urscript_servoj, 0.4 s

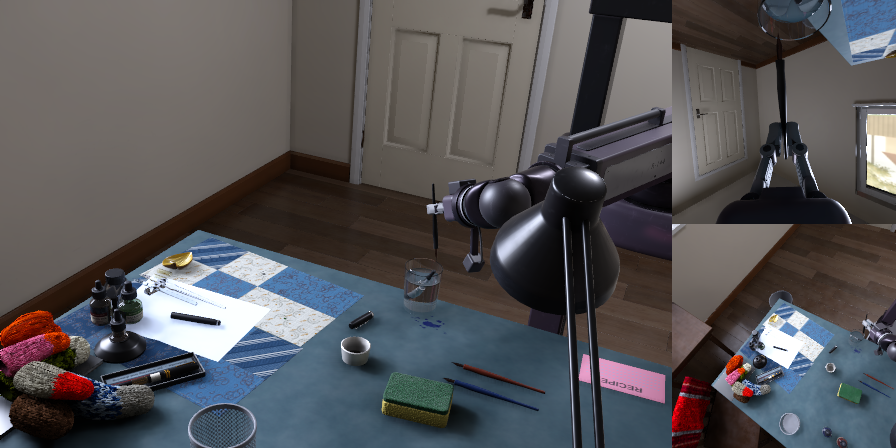R joints 23 7 5 -63 -105 97, 390 -327 196, -57 -69 -44, 77 -64 0, 5. Torso joints 533. Camera 1470 3 703, -81 -39 -44, -45 89 4
servoj([0.4022, 0.007, 0.005, -1.0970, -1.8325, 1.6994])
rq_move(237)
set_torso([0.533])

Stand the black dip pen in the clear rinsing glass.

servoj([0.4038, 0.007, 0.005, -1.0902, -1.8313, 1.6997])
rq_move(239)
set_torso([0.495])
